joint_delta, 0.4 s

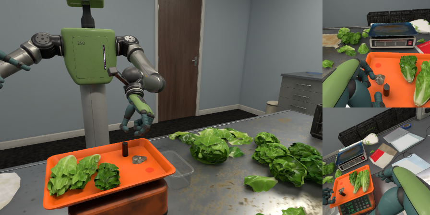R joints 40 52 -12 110 66 -76 79, 584 -272 359, 24 77 -60, 88 -43 -21, 96, tips 15 -12 123, 21 106 124, 4 106 125, -13 107 122, -28 104 102. L joints 56 12 -48 72 19 -67 81, 740 29 175, 24 -46 -86, -89 -46 -1, 18, tips 17 -24 106, 17 -70 107, 6 -43 74, -10 -40 66, -22 -39 60. Camera 1305 -122 436, -88 39 -28, 41 91 1

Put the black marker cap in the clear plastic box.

L501495500493497501504501t500500500i500500500m500500500r500500500l500500500
